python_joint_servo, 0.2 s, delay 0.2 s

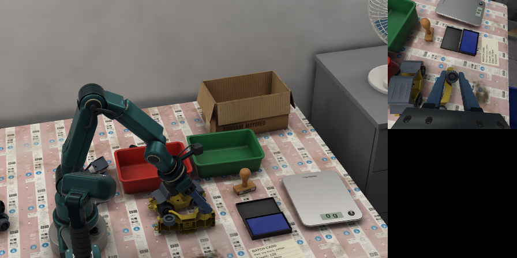R joints 3 13 126 26 11 143, 327 -36 84, 53 5 -84, 15 -99 3, 31. Camera -8 -1283 1167, 20 81 -55, 97 -25 -1
arm.servo_j([0.056, 0.225, 2.191, 0.462, 0.184, 2.498])
arm.gripper.move(0.031)

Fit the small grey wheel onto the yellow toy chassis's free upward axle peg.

arm.servo_j([0.063, 0.233, 2.188, 0.490, 0.182, 2.464])
arm.gripper.move(0.000)
